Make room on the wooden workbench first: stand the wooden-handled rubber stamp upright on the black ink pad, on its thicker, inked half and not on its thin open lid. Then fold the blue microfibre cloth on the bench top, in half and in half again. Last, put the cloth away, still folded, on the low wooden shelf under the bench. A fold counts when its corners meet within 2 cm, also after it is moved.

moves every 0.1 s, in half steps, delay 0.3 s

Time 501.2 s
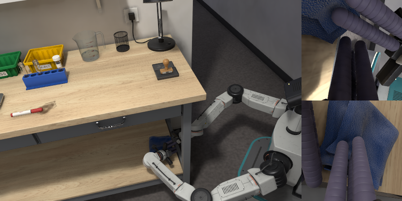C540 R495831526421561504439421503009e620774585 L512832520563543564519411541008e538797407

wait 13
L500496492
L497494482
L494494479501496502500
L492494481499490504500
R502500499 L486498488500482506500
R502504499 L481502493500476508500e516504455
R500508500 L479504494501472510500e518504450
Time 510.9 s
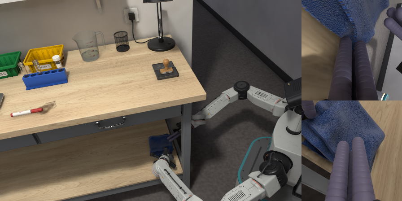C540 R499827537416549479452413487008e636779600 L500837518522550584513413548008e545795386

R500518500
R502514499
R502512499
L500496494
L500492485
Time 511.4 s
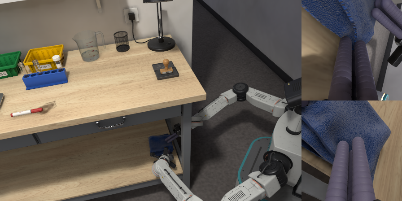C540 R496833539416550480452413486008e634782599 L500837518522550584513413548008e545795386

L500488481501502502500
L500488481501506504504
L503490489502512508500
L505492496506518513507
L507494502507524517500
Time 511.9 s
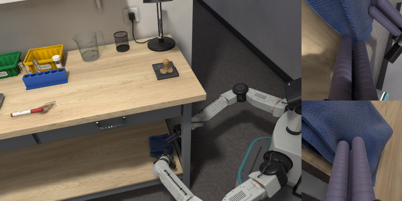C540 R496834539415549480453413486008e634783599 L500835516522550584513413548008e546794385

L506494500508526519509
L509494501508526519500
L508494500510526518510e493518525
L509494501510528518500
L507496502508526519500
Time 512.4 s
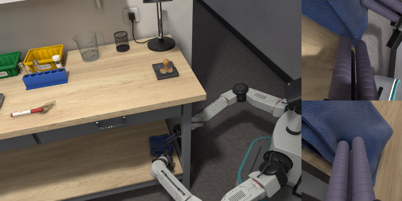C540 R496834539415549480453413486008e634783599 L501834514531549582532414539009e545795387

L506494500508524519500
L506494500507520517500
L504494501505514511500
L502496501502510506500
hold
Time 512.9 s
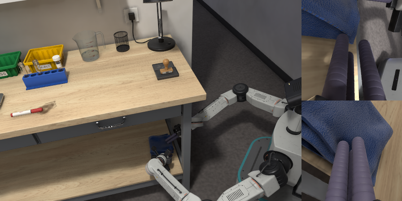C540 R496834539415549480453413486008e634783599 L503833514542548577555419521019e543798393

L502498499
L502498499500500500494
hold
hold
hold
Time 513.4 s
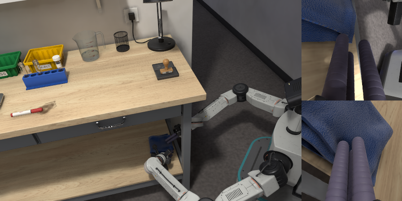C540 R496834539415549479453413486008e634783599 L504833514545549574560422515019e542798395

hold
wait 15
L501500504503498503503
L505504509506496506507e507522496
L508506512507496508500e514542498
L506508513507496508500e517550501
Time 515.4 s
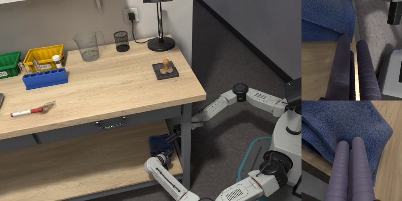C540 R496834539415549479453413486008e634783599 L504832514545549575561422514013e542798395

L502504512506496506500e512536505
L500500513
L502498512
L501500510
L499498509
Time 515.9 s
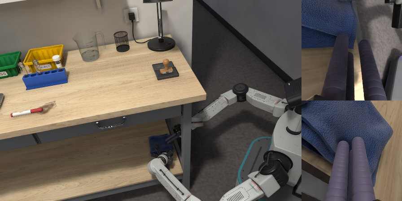C540 R496834539415549479453413486008e634783599 L504834517539547579565425512020e545806394

L499498509
L500496508501500502500
L500496508
L501496510
L499496511
